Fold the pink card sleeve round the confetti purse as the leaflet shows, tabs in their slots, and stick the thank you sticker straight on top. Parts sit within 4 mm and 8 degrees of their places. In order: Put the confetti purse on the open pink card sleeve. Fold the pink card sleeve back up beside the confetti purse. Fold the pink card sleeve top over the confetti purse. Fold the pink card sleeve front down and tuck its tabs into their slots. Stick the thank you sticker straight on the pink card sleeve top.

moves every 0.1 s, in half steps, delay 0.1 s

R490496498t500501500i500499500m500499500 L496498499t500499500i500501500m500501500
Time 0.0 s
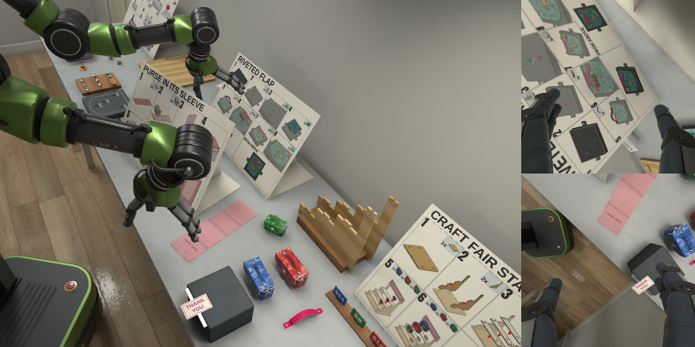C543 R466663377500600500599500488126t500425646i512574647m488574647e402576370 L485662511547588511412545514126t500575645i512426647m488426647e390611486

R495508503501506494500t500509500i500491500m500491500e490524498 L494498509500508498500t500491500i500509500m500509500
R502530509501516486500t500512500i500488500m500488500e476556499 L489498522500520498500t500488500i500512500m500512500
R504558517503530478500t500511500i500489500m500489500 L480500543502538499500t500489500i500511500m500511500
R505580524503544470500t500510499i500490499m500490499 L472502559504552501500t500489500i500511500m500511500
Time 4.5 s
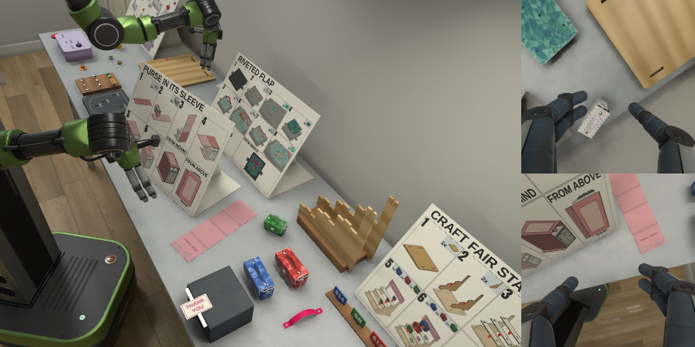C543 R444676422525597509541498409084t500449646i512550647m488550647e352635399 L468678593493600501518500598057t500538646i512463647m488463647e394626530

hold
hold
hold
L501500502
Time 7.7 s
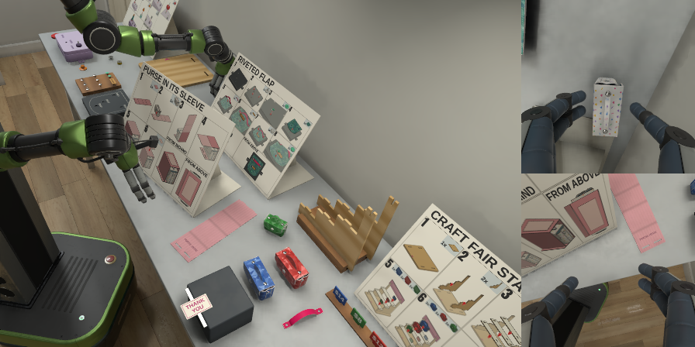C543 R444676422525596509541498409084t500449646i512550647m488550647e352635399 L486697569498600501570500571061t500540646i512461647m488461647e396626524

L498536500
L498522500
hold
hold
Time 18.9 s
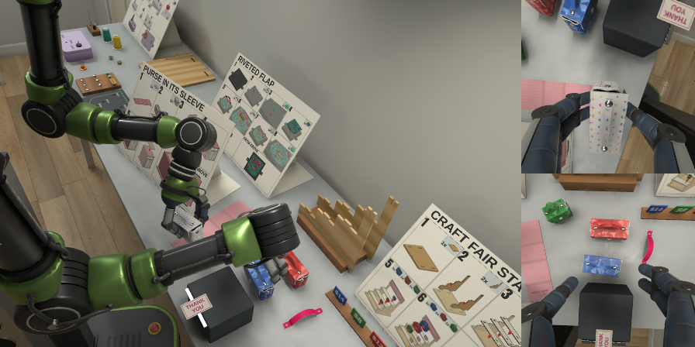C543 R521677370521596516564498424084t500449646i512550647m488550647e438635323 L477684395515598484430500428036t500527645i512473647m488473647e395633434

hold
hold
hold
hold
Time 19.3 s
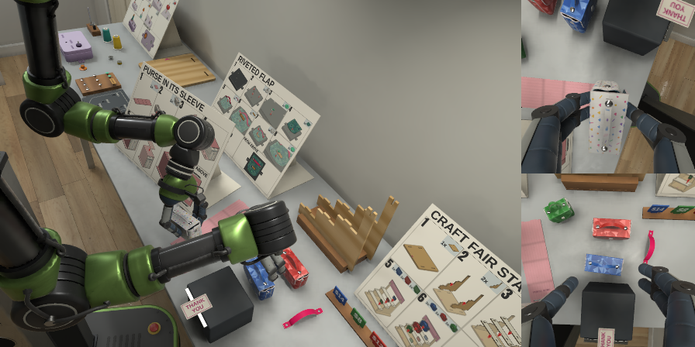C543 R520676371521596515564498424084t500449646i512550647m488550647e438635323 L476684396516597484430500428036t500527645i512473647m488473647e395633434

hold
hold
hold
hold
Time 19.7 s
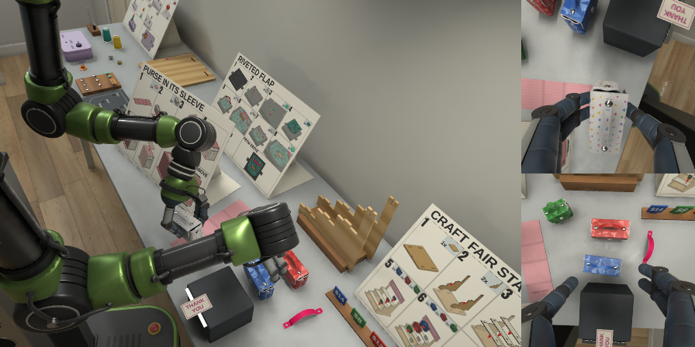C543 R521676370521596516564498424084t500449646i512550647m488550647e438635323 L476684395515598484430500428036t500527645i512473647m488473647e395633434

hold
hold
L505520505507500506500
L507540512513500513500
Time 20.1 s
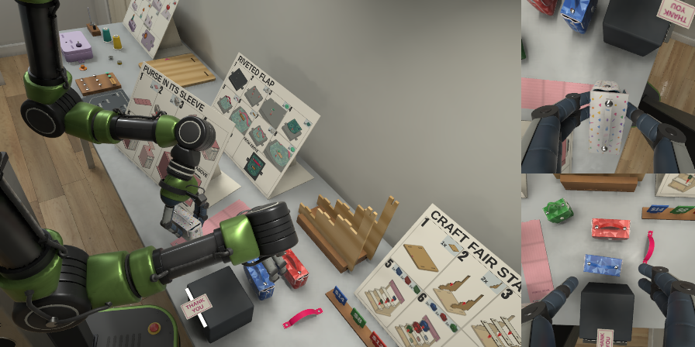C543 R521676370521596516564498424084t500449646i512550647m488550647e438635323 L476684396516598484430500428036t500527645i512473647m488473647e395633434

L511556515518500519500
L511562515518500519500
L510558509517500516500
L505548505514500511500
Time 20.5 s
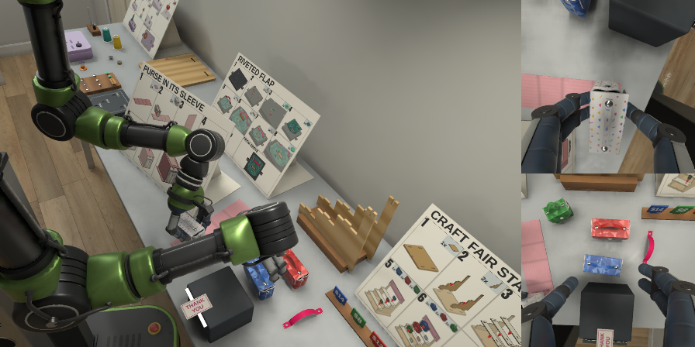C543 R521676370521596516564498424084t500449646i512550647m488550647e438635323 L478693398506600493430499428036t500527645i512473647m488473647e402635433

L501528502
L500512502
hold
hold
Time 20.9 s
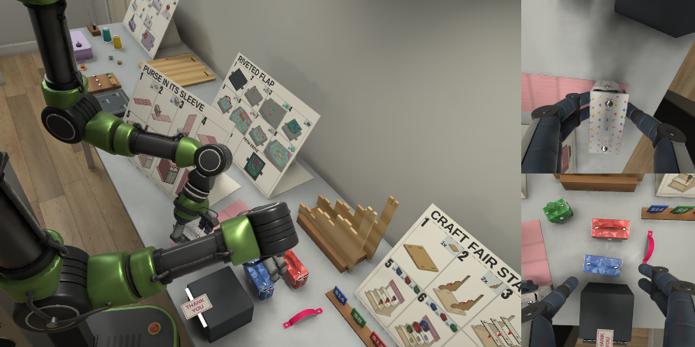C543 R521676370521596516564498424084t500449646i512550647m488550647e438635323 L479699399501600499430500428036t500527645i512473647m488473647e406635432

hold
L498508500500502500500
L498518500500504500500
L498522500
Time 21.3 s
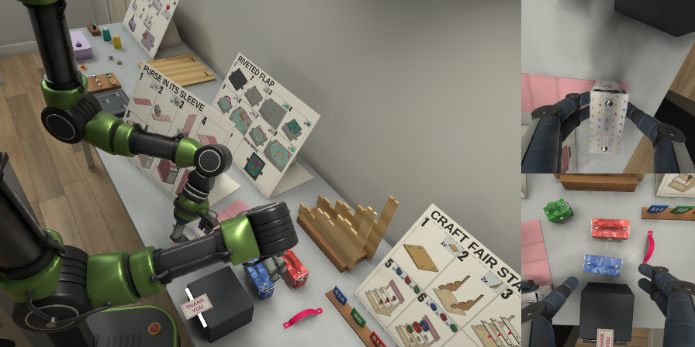C543 R521676370521596516564498424084t500449646i512550647m488550647e438635323 L479700399501600499430500429036t500527645i512473647m488473647e407635432

L498518501
L498510500
hold
L498502500
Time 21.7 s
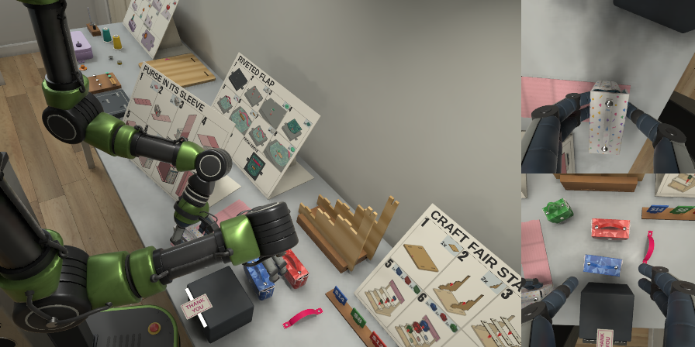C543 R521676370521596516564498424084t500449646i512550647m488550647e438635323 L479703399501600499429500430036t500527645i512473647m488473647e407635432

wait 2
Lt500492498i500508498m500507498
L498500500t500499500i500500501m500500501
Lt500502500i500498500m500498500
L498498500t500503500i500497500m500497500
Lt500504500i500496500m500496500
L498494500t500508500i500493500m500493500
L496474499495500495500t500515500i500485500m500485500
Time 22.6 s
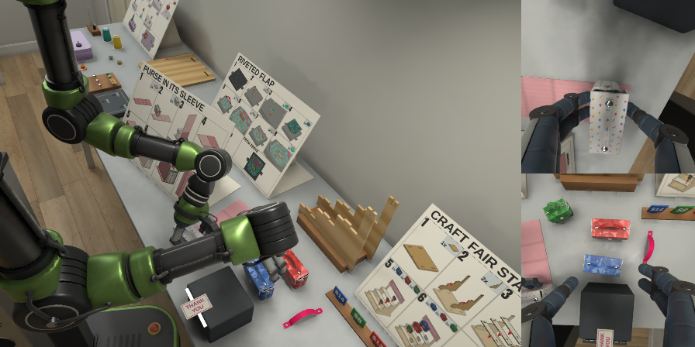C543 R521676370521596516564498424084t500449646i512550647m488550647e438635323 L479703399501600499429500430043t500530646i512470647m488470647e407635432

L494452501492502490500t500522500i500479500m500479500
L487438501492508482500t500526500i500474500m500474500
L481436502494518474500t500522499i500478499m500478499
L470456503502538466500t500514499
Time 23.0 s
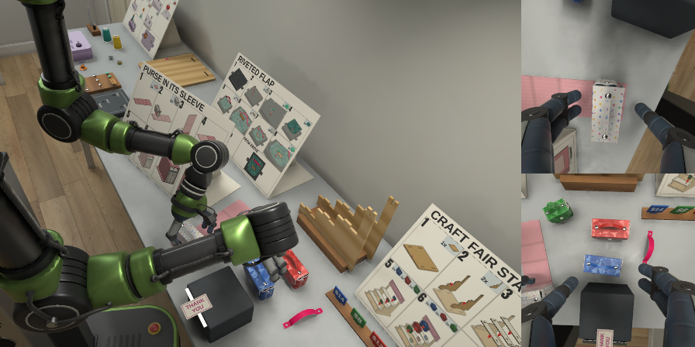C543 R521676370521596516564498424084t500449646i512550647m488550647e438635323 L478696399506600495428501431084t500551646i512450647m488450647e403635433

L464476506510556457500m500493499
L457494509517572455500
L456500512520580457500i500499500
L458502515523584464500
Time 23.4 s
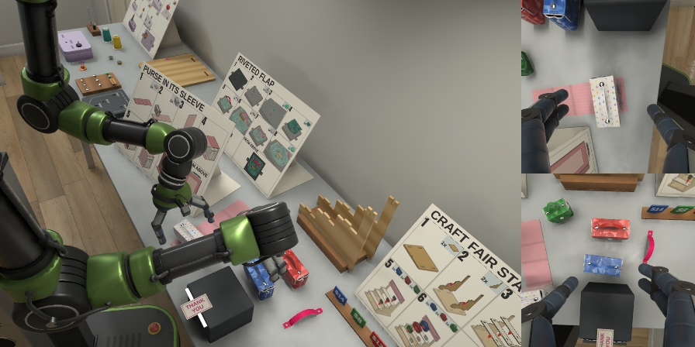C543 R520676370521596516564498424084t500449646i512550647m488550647e438635323 L473691400528596494414522454111t500565645i512437646m488436646e391632438

L461504516524584469500
L470502516524586475500
L474502515525588479500
L482498514526588484500
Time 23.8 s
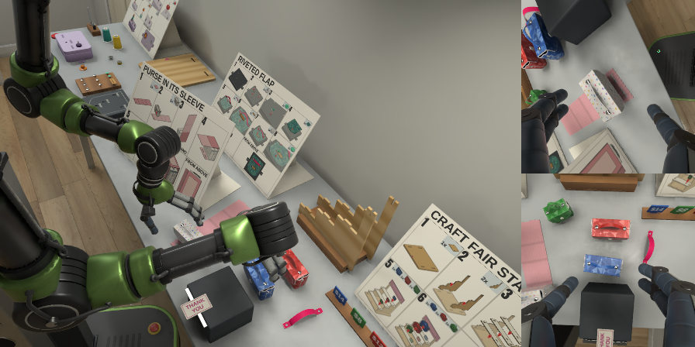C543 R521676370521596516564498424084t500449646i512550647m488550647e438635323 L467691402542590488410543505112t500565645i512436646m488436646e382628446

L486498515530588486500
L493496515533586489500
L495496513537586492500
L499494512538584494500
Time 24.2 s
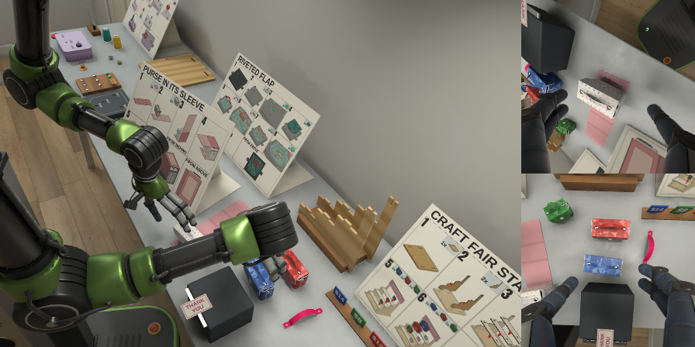C543 R521676370521596516564498424084t500449646i512550647m488550647e438635323 L465691405542589480431545556112t500565645i512436646m488436646e380627451

R497500503 L500494510539584499500
R493504521498500501500 L503492507543584502500
R489510547497498503500 L503494503545582502500
R484518576494496507500 L506494499547580503500
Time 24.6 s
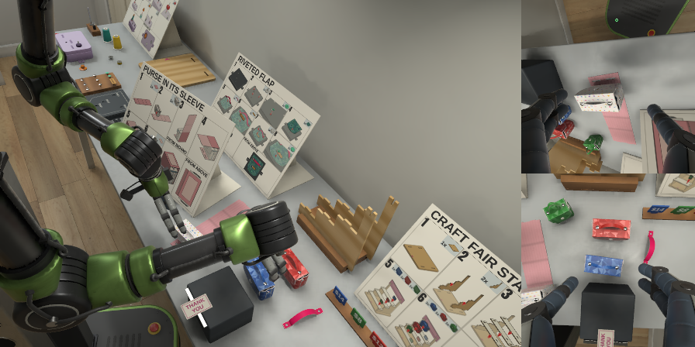C543 R520677371521597515564498424084t500449646i512550647m488550647e439635323 L465690407533592482470529591112t500565645i512436646m488436646e384627454

R479522600492496508500 L507496496548580505500
R475526615491496510500 L508496492552578508500
R473528625491496510500 L507500489554576508500
R473528627491494512500 L506500485555572509500
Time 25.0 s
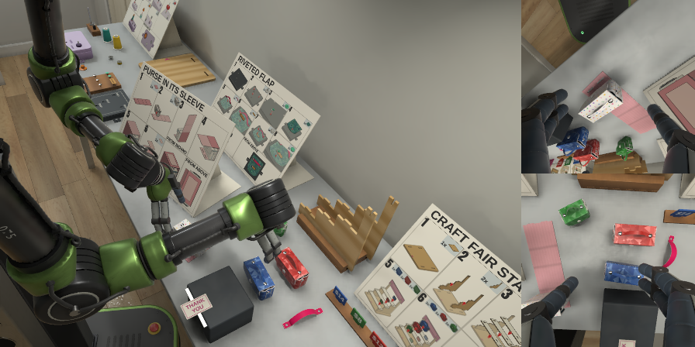C543 R517680387516598511566498425084t500449646i512550647m488550647e444634328 L466690407525597495517501599112t500565645i512436646m488436646e391629455

R472528629491494512500 L504504481559570512500
R472528629491494512500 L501504476563568512500
R472528629491496510500 L500506471565566513500
R473530627491496510500 L497508467567564511500
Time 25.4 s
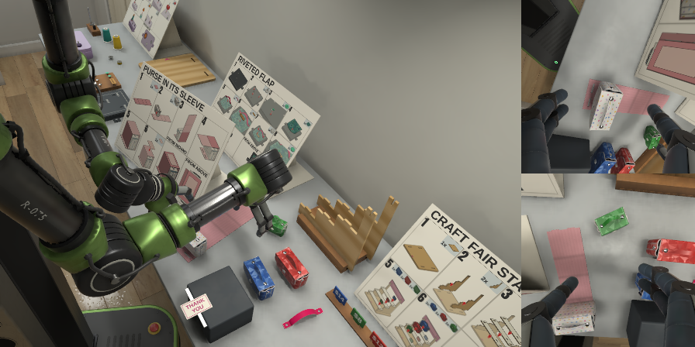C543 R513686409509599505569498427084t500448646i512550647m488550647e453631339 L467690405521596519557472577112t500565645i512436646m488436646e400632453

R474534623491496510500 L494510464569560512500
R478546595494496509500 L491510461571558512500
R485560564 L489510460573556511500
R493564531500498502500 L487514460575554511500
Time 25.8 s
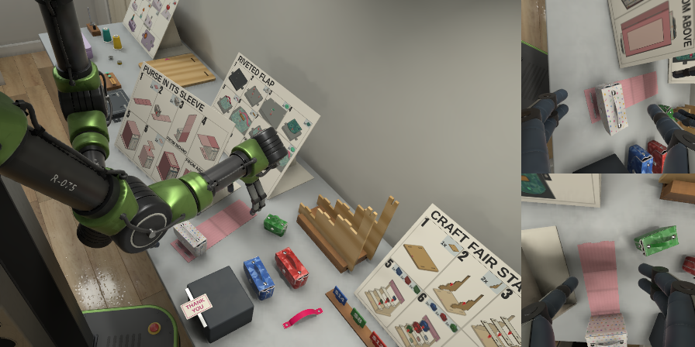C543 R509692430502600499570498429084t500448646i512550647m488550647e462624355 L467692400527583548581453535112t500565645i512436646m488436646e409634445

R496558509 L485516460576552509500
R498536500 L484520463576552509500
L485524468576550509500
L487530476578548510500
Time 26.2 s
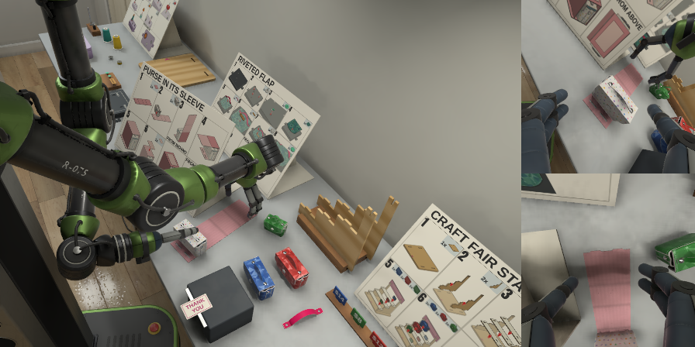C543 R508702434501600498571498430084t500448646i512550647m488550647e465620360 L465694394543557570587454485112t500565645i512436646m488436646e413635435

L491534484579546512500
L497536493579542512500
L505536503575538513500
L522532521557528511500
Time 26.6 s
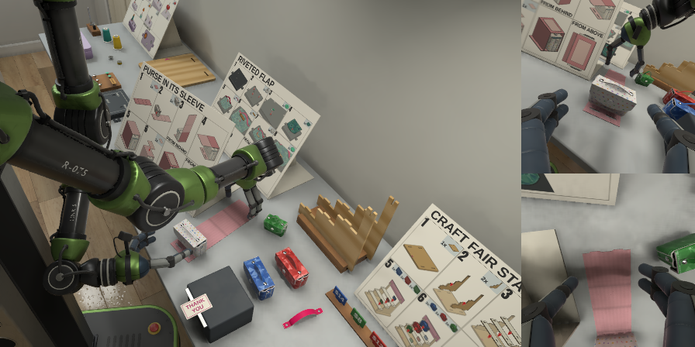C543 R508703434501600499571498430084t500448646i512550647m488550647e465619360 L464699391561525575579477443112t500565645i512436646m488436646e414635426

L537526537537518509500
L543518547519508504500
L538512542
L525506526
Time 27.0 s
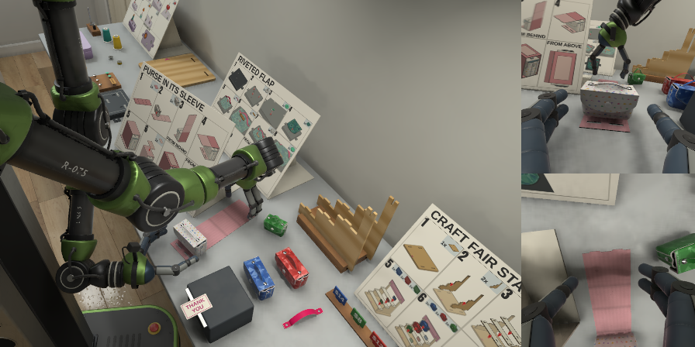C543 R508703434501600499571498430084t500448646i512550647m488550647e465620360 L470703396570507571572499430112t500565645i512436646m488436646e414635426

L509502512
L501500502
hold
hold
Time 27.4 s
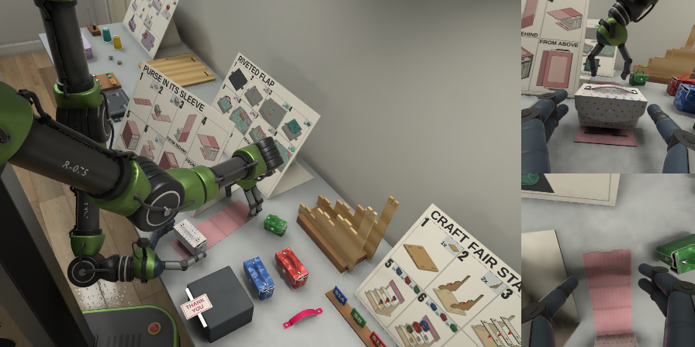C543 R508703434501600499571498430084t500448646i512550647m488550647e465620360 L473704399570507571571500430112t500565645i512436646m488436646e414635428

hold
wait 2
R500498500 L499498498
hold
hold
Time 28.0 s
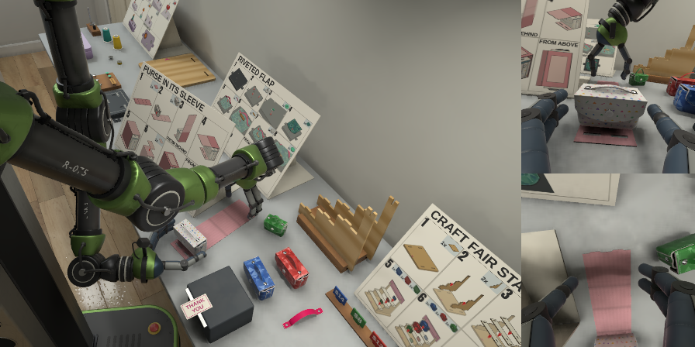C543 R508703434501600499571498430084t500448646i512550647m488550647e466619360 L473704399570507571571500430112t500565645i512436646m488436646e414635428

R498500500 L499500498
hold
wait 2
R498518500 L500498500t500491500i500509500m500509500
R500536500 Lt500487500i500513500m500512500
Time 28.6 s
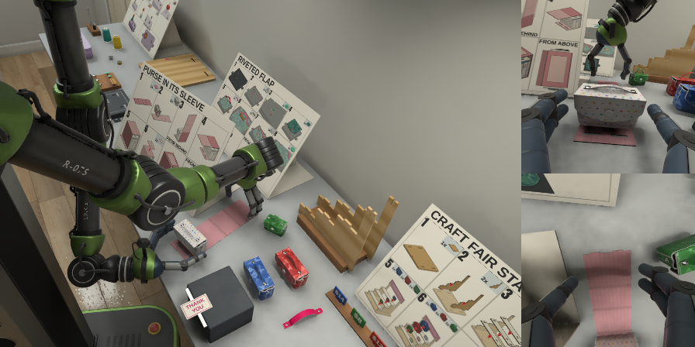C543 R508703434501600499571498430084t500448646i512550647m488550647e466619361 L473704399570507571571500430112t500565645i512436646m488436646e414635428

R500542500 Lt500487500i500512500m500512500
R500534500 L500500500t500488500i500512500m500512500
R499518498 Lt500497500i500502500m500502500
Lt500491501i500507501m500506501
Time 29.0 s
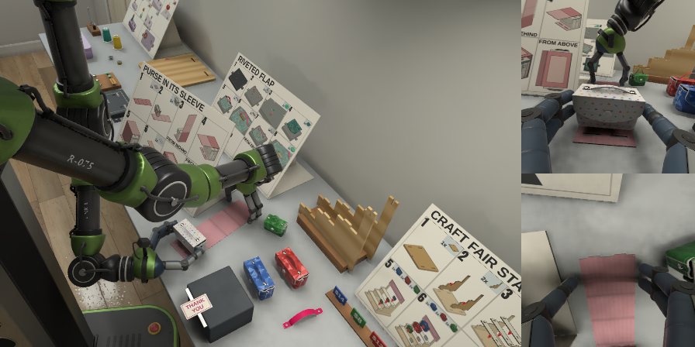C543 R508709435501600499571498430084t500448646i512550647m488550647e468616364 L473704399570507571571500430090t500554645i512447646m488447646e414635428

Rt500499500 Lt500484501i500512501m500511501
Lt500481500i500515501m500513501
Rm500501500 Lt500481499i500517500m500515500
hold
Rt500508500i500493500m500493500 L498500500t500479499i500519500m500517500
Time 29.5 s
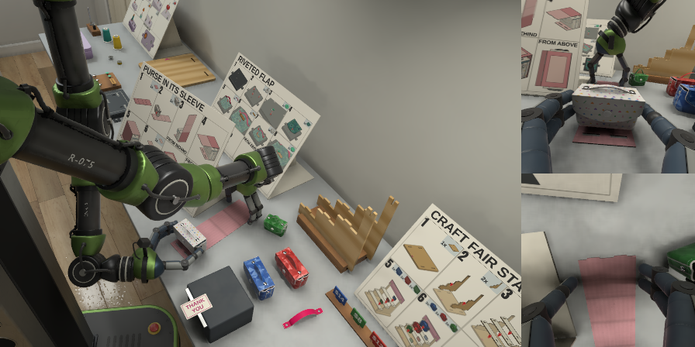C543 R508709435501600500571499430085t500448646i512550647m488550647e469616364 L473704399570507571571500430088t500552645i512447647m488448647e414635428

Rt500511500i500489500m500489500 L498502500t500478499m500518500
hold
Rt500512500i500489500m500489500
Rt500505500i500497500m500497500
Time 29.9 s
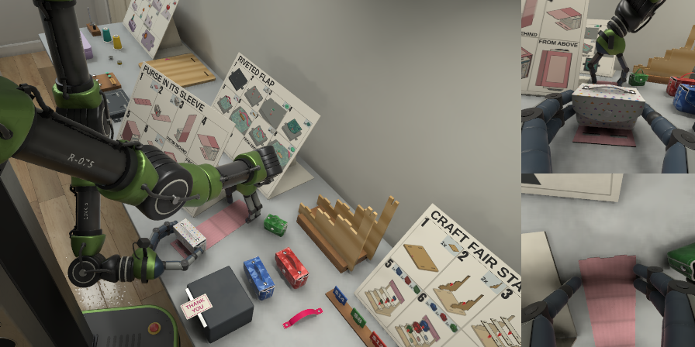C543 R508709435501600500571499430071t500454645i512542647m488542647e469616364 L473704399570507571571500430087t500552645i512447647m488448647e414635428

Rt500513499i500491499m500491499
Rt500520497i500485498m500485498
Rt500522496i500483497m500483497
hold
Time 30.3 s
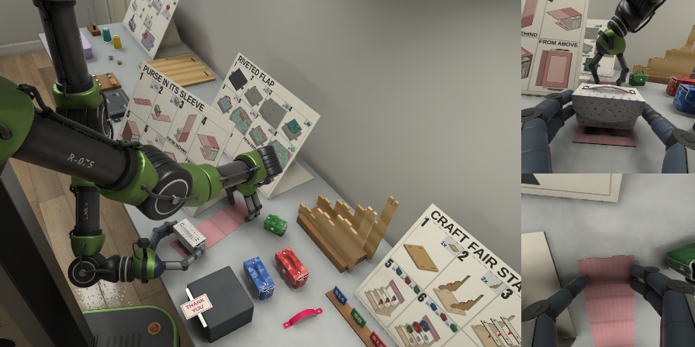C543 R508709435501600499571498430059t500462645i512538647m488538646e469616364 L473704399570507571571500430087t500552645i512447647m488448647e414635428

R498502500t500516497i500486498m500486498 L498500500
R500498500t500515497i500487498m500487498 L499498498
R500498498t500514498 L499498494
R502498492t500513498i500488498m500488498 L500498490
R501498486 L502498484500502500500
R501498480 L503498480
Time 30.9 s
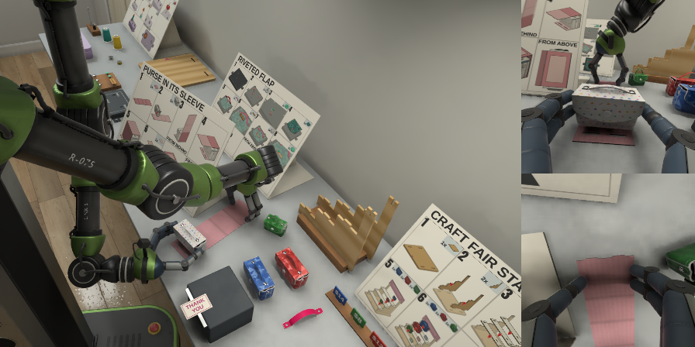C543 R509709435501600499571498430059t500462645i512538647m488538646e469616364 L473704399570507571571500430087t500552645i512447647m488448647e414635427

R501498478 L503500478
R501498478 L503500478
R502498482t500512498m500489498 L502500482
R501498488i500489498 L501500488
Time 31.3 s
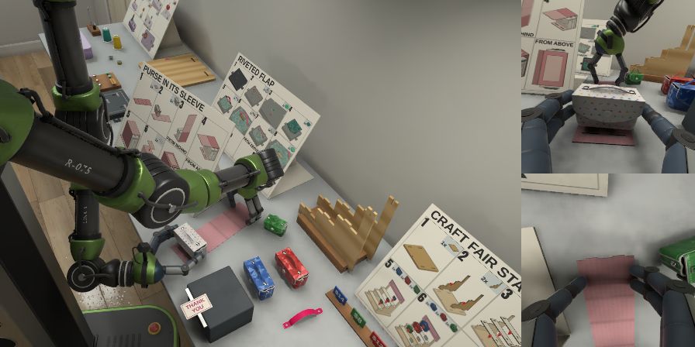C543 R509709431501600499571498430059t500462645i512538647m488538646e467618361 L474704395571507571571500429087t500552645i512447647m488448647e415635424

R500500492 L499502494
hold
hold
hold
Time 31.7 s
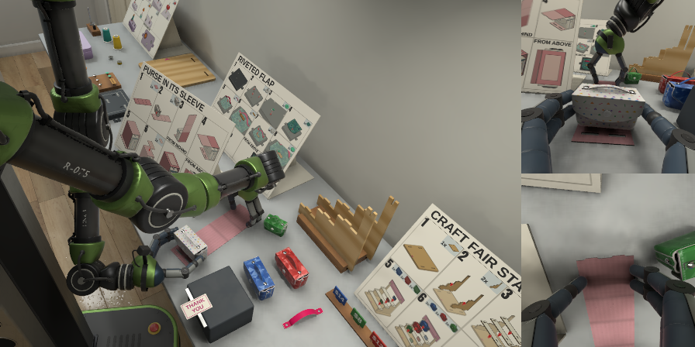C543 R510709430501600499571498430059t500462645i512538646m488538646e467619360 L474704394571507571571500429087t500552645i512447647m488448647e415635422

hold
L498500500
L498496500
L498496501500498500500
L498498501500496500500
L498502501
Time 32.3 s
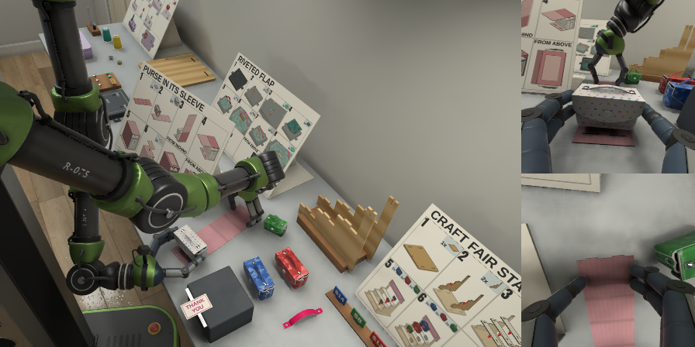C543 R510709430501600499571498430059t500462645i512538646m488538646e467619360 L474704394570507571571500430087t500552645i512447647m488448647e415635423

L498504500
hold
hold
hold
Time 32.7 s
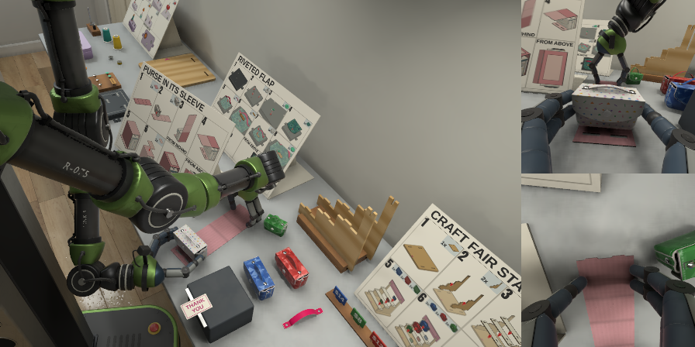C543 R510709430501600499571498430059t500462645i512538646m488538646e467619360 L474704394569507572572500431087t500552645i512447647m488448647e415635422

R497484497511500488500
R491468494524500475500
R486450489538500461500
R479440483545500455500
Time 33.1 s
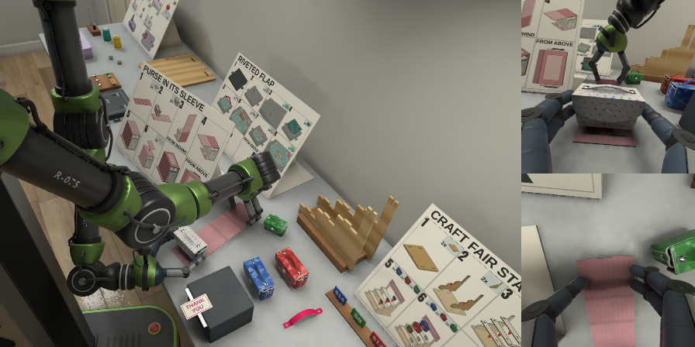C543 R509706429509599507571498430059t500462645i512538646m488538646e462624354 L474704394569507572572500431087t500552645i512447647m488448647e415635422

R475434476551500450500
R469434472551500448500
R466436468551502448500
R461438464551502448500
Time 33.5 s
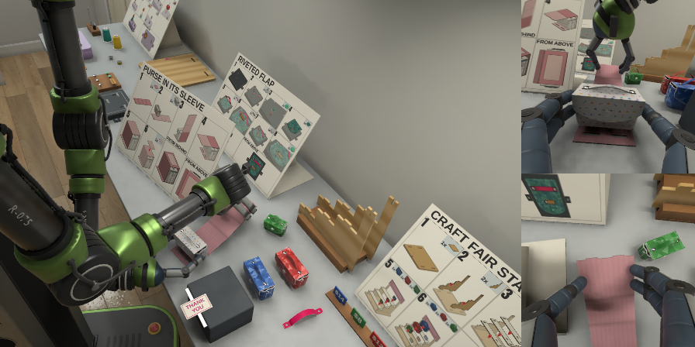C543 R506695426536586535571499429059t500462645i512538646m488538646e443634334 L474704394569507572572500431087t500552645i512447647m488448647e415635422

R458440460553500449500
R455446457553500449500
R455456455550500452500
R462472460543502457500
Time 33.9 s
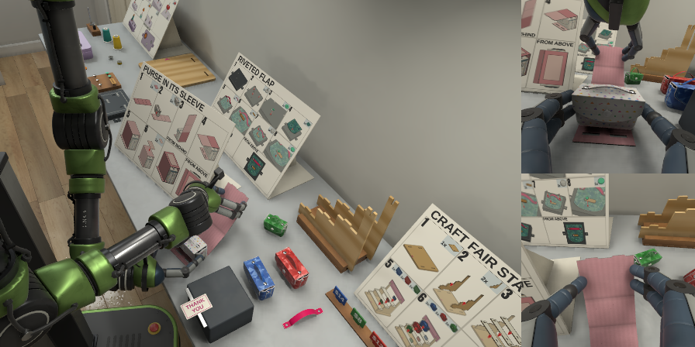C543 R499685420558557558571499430059t500462645i512538646m488538646e425635315 L474704394569507572572500431087t500552645i512447647m488448647e415635422

R479500475532504466500
R496526493521504478500
R507544504
R508546508
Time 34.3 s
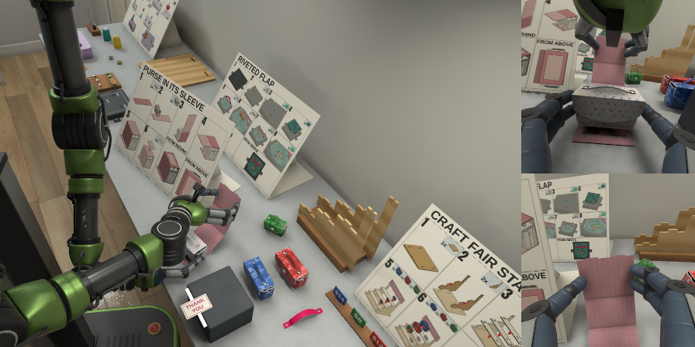C543 R496684417567534566570500429059t500462645i512538646m488538646e419633306 L474704394569507572572500431087t500552645i512447647m488448647e415635422

R507534506498500500500
R503518505495500503500
R504504507490500510500
R507496512482500516500
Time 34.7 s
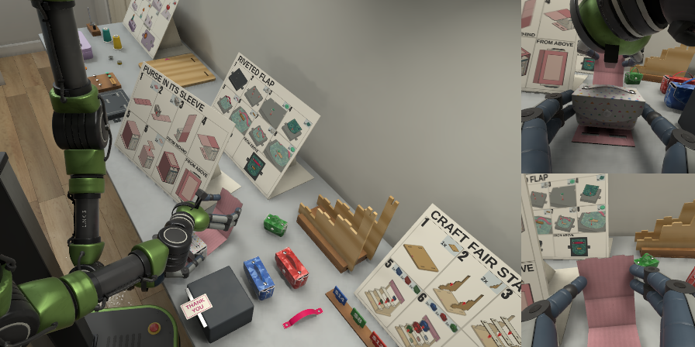C543 R498689418567535566570500429059t500462645i512538646m488538646e421634309 L474704394569507572572500430087t500552645i512447647m488448647e415635422

R513494515476500523500
R517494516473500527500
R517498516471502526500
R517500516471502526500
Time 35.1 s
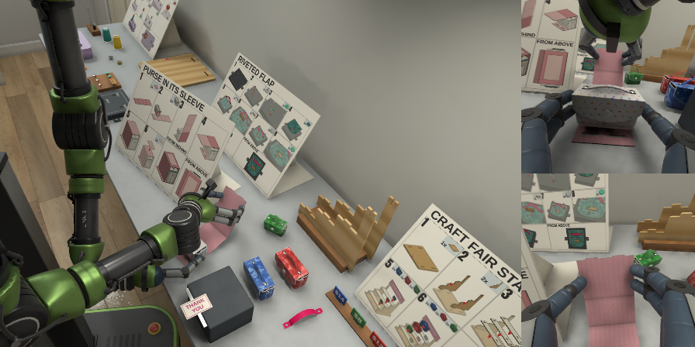C543 R500689420561552560571499429059t500462645i512538646m488538646e423635312 L474704394569507572572500431087t500552645i512447647m488448647e415635422

R515502516474502525500
R515502514476500523500
R510502509484500515500
R505500505
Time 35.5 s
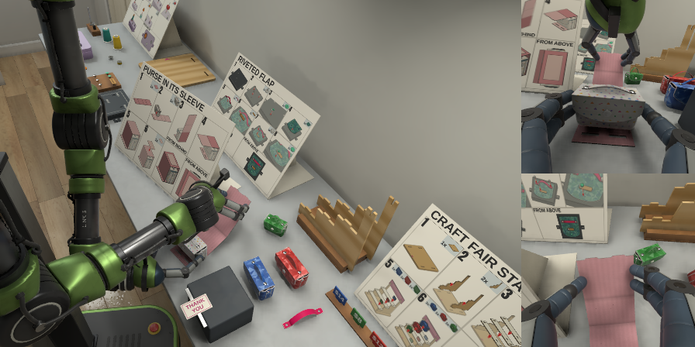C543 R502690423552568551570499429059t500462645i512538646m488538646e428635318 L474704394569507572572500431087t500552645i512447647m488448647e415635422

hold
hold
R498498500500500500500
hold
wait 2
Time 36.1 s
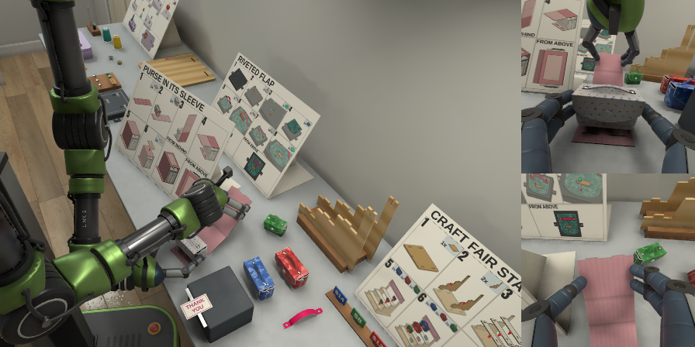C543 R503690423551571549570499429059t500462645i512538646m488538646e430635320 L474704394569507572572500431087t500552645i512447647m488448647e415635422

Rt500511499i500491499m500491499
Rt500498501i500503501m500503501
Rt500484501i500516501m500516501
Rt500479500i500520500m500520500
hold
Ri500509499
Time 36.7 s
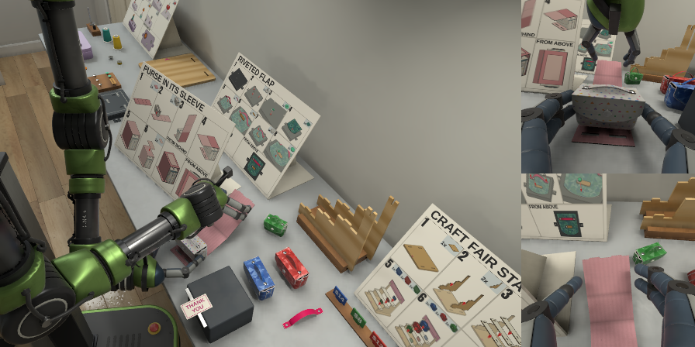C543 R503690423551570549570499429082t500450646i512549648m488549648e430635320 L474704394569507572572500430087t500552645i512447647m488448647e415635422

Rt500497500
hold
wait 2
R500500500499498506500
R501504502494492517500
